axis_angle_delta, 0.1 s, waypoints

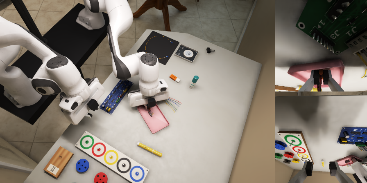R 534 -341 106, 37 -9 -92, 8 100 -6, 34. L 735 -161 19, 20 -23 -95, 75 66 0, 8. Camera 827 -552 859, -19 45 -87, 90 44 4

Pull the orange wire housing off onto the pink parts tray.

right position: 0.0 0.0 0.0; gripper: 3.5
left position: 0.0 0.0 -0.1; rotation: 0.13 -0.37 -0.92 0.7; gripper: 3.1
